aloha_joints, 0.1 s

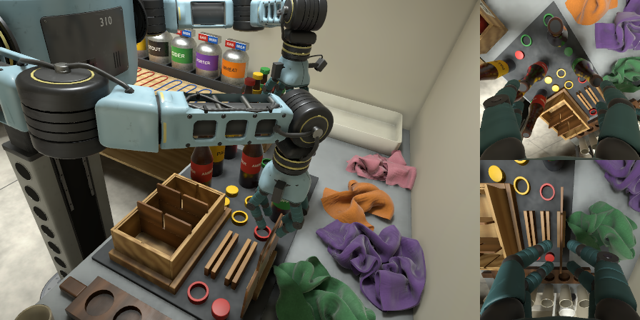R joints 90 8 -93 51 92 -88 42, 589 -58 193, -1 0 -100, 100 1 -1, 20, tips 19 -18 131, 19 18 131, -19 18 131, -19 -18 131. L joints 95 40 -81 92 -86 102 14, 506 178 295, 0 0 -100, 79 -62 0, 112, tips 19 66 131, 19 -66 131, -19 -66 131, -19 66 131. Torso joints 742. Base. Camera 651 -456 608, -28 76 -59, 90 42 11
[1.657, 0.707, -1.419, 1.602, -1.506, 1.775, 0.244, 1.00, 0.019, 0.066, 0.131, 0.019, -0.066, 0.131, -0.019, -0.066, 0.131, -0.019, 0.066, 0.131, 1.570, 0.138, -1.627, 0.890, 1.610, -1.530, 0.737, 0.18, 0.019, -0.018, 0.131, 0.019, 0.018, 0.131, -0.019, 0.018, 0.131, -0.019, -0.018, 0.131, 0.742, 0.000, 0.000, 0.000]

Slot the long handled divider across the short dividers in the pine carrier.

[1.656, 0.707, -1.419, 1.602, -1.505, 1.775, 0.243, 1.00, 0.019, 0.066, 0.131, 0.019, -0.066, 0.131, -0.019, -0.066, 0.131, -0.019, 0.066, 0.131, 1.567, 0.133, -1.630, 0.880, 1.602, -1.522, 0.752, 0.18, 0.019, -0.018, 0.131, 0.019, 0.018, 0.131, -0.019, 0.018, 0.131, -0.019, -0.018, 0.131, 0.742, 0.000, 0.000, 0.000]
